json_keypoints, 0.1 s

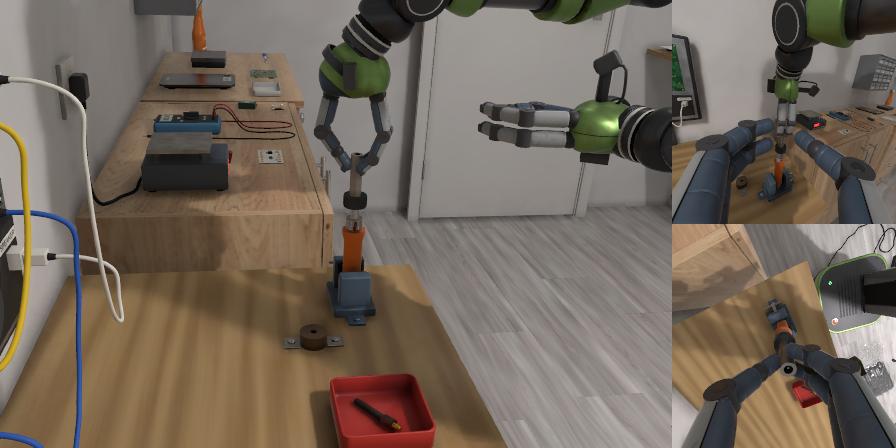R 521 -70 217, -4 3 -100, -98 17 5, 4, tips 0 -11 145, 12 10 146, -12 11 147. L 356 -5 301, 93 -37 -2, -37 -93 -1, 22, tips 0 20 146, 12 -19 147, -12 -19 146. Camera 544 773 491, 0 -92 -40, -100 -1 4
{"right": {"points": [526.1, -73.7, 336.9, 532.8, -72.4, 216.5, 508.8, -68.3, 217.7], "thumb": [0.0, -11.1, 145.2], "index": [11.5, 10.0, 146.4], "middle": [-11.5, 10.8, 147.0]}, "left": {"points": [244.7, 39.1, 303.2, 348.8, -24.2, 300.6, 364.0, 14.6, 301.1], "thumb": [0.0, 20.0, 145.6], "index": [11.5, -18.9, 146.5], "middle": [-11.5, -18.7, 146.3]}}

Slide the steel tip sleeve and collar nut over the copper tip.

{"right": {"points": [525.9, -73.3, 326.9, 530.6, -71.7, 206.6, 510.9, -68.3, 207.5], "thumb": [0.0, -2.6, 141.9], "index": [11.5, 3.7, 144.1], "middle": [-11.5, 0.8, 143.0]}, "left": {"points": [244.5, 39.3, 303.4, 348.5, -24.0, 300.8, 363.8, 14.9, 301.3], "thumb": [0.0, 19.9, 145.6], "index": [11.5, -19.0, 146.5]}}
